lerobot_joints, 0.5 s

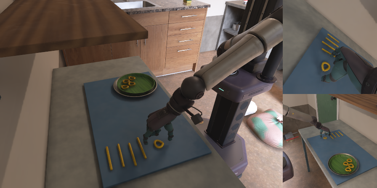R joints -66 51 -55 97 38 23 15, 587 205 38, 0 0 -100, 97 -23 0, 53, tips 15 -1 125, 15 91 124, 7 43 75, -10 40 66, -21 39 60. Torso joints 552. Base. Camera 842 590 586, -36 -73 -59, -90 44 -1
{"j1.pos": -65.5, "j2.pos": 51.4, "j3.pos": -55.3, "j4.pos": 96.6, "j5.pos": 38.2, "j6.pos": 22.6, "j7.pos": 15.2, "grip.pos": 55, "thumb_x.pos": 14.8, "thumb_y.pos": -0.9, "thumb_z.pos": 124.5, "index_x.pos": 14.8, "index_y.pos": 90.9, "index_z.pos": 123.8, "middle_x.pos": 6.6, "middle_y.pos": 43.1, "middle_z.pos": 74.6, "ring_x.pos": -9.5, "ring_y.pos": 40.3, "ring_z.pos": 65.8, "little_x.pos": -21.2, "little_y.pos": 39.1, "little_z.pos": 59.6, "t1.pos": 552.4, "forward.pos": 0.0, "left.pos": 0.0, "turn_left.pos": 0.0}

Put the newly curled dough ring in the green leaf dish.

{"j1.pos": -63.9, "j2.pos": 52.4, "j3.pos": -53.8, "j4.pos": 96.2, "j5.pos": 38.8, "j6.pos": 21.0, "j7.pos": 14.7, "grip.pos": 24, "thumb_x.pos": 16.3, "thumb_y.pos": 21.0, "thumb_z.pos": 106.3, "index_x.pos": 16.5, "index_y.pos": 69.0, "index_z.pos": 107.9, "middle_x.pos": 6.6, "middle_y.pos": 43.1, "middle_z.pos": 74.7, "ring_x.pos": -9.5, "ring_y.pos": 40.3, "ring_z.pos": 65.9, "little_x.pos": -21.0, "little_y.pos": 39.1, "little_z.pos": 59.7, "t1.pos": 552.4, "forward.pos": 0.0, "left.pos": 0.2, "turn_left.pos": 0.0}
